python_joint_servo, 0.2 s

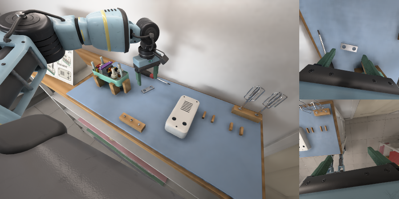R joints 153 62 -91 103 -64 115 -133, 417 -350 297, -1 0 -100, 0 -100 0, 110. L joints 130 36 -105 82 -78 84 -76, 584 230 79, -1 0 -100, -87 50 1, 81. Torso joints 404. Base. Head 25 48. Camera 186 33 427, 61 28 -74, 42 -91 0
right.servo_j([2.671, 1.080, -1.592, 1.804, -1.123, 2.011, -2.319])
right.gripper.move(0.110)
left.servo_j([2.270, 0.621, -1.841, 1.427, -1.362, 1.474, -1.322])
left.gripper.move(0.081)
torso.move(0.404)
base.move(0.000, 0.000, 0.000)
head.move(0.437, 0.838)

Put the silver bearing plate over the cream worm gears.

right.servo_j([2.669, 1.082, -1.593, 1.805, -1.124, 2.009, -2.320])
left.servo_j([2.239, 0.620, -1.877, 1.439, -1.378, 1.409, -1.315])
head.move(0.434, 0.838)
